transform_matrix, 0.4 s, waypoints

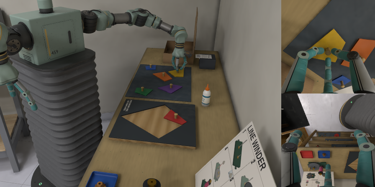R 355 -381 297, 0 0 -100, 0 100 0, 142, tips 0 -82 147, 71 41 147, -71 41 147. L 314 731 47, 0 0 -100, 36 -93 0, 24, tips 0 18 146, 18 -10 146, -18 -11 147. Base. Camera 1135 -649 722, -56 67 -48, 77 64 -1
right matrix: -1.000 0.000 -0.002 0.355 0.000 1.000 0.001 -0.381 0.002 0.001 -1.000 0.297; gripper: 0.142; thumb: 0.000 -0.082 0.147; index: 0.071 0.041 0.147; middle: -0.071 0.041 0.147
left matrix: 0.934 0.357 -0.004 0.314 0.357 -0.934 -0.001 0.731 -0.004 0.000 -1.000 0.047; gripper: 0.024; thumb: 0.000 0.018 0.146; index: 0.018 -0.010 0.146; middle: -0.018 -0.011 0.147
base: 0.000 0.000 0.000

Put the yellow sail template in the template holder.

right matrix: -1.000 0.000 -0.001 0.355 0.000 1.000 0.002 -0.381 0.001 0.002 -1.000 0.297
left matrix: 0.934 0.357 -0.002 0.314 0.357 -0.934 0.004 0.731 -0.001 -0.005 -1.000 0.031; gripper: 0.008; thumb: 0.000 0.007 0.143; index: 0.005 -0.003 0.142; middle: -0.007 -0.004 0.142
